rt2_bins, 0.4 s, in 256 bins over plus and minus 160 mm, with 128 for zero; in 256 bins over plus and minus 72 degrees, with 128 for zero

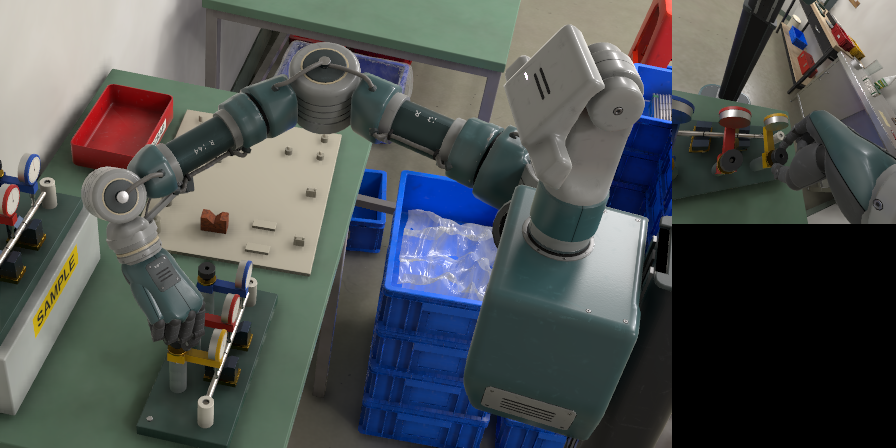R 495 35 130, 1 -1 -100, -91 42 -1, 11, tips 14 28 124, 16 63 125, 7 45 62, -11 43 56, -22 41 51. Base. Camera 115 884 1183, 16 -73 -67, -95 -29 10

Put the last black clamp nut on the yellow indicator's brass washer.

0 130 128 129 128 128 45 255 128 128 128 128 128 128 128 128 128 128 128 128 128 128 128 128 128 128
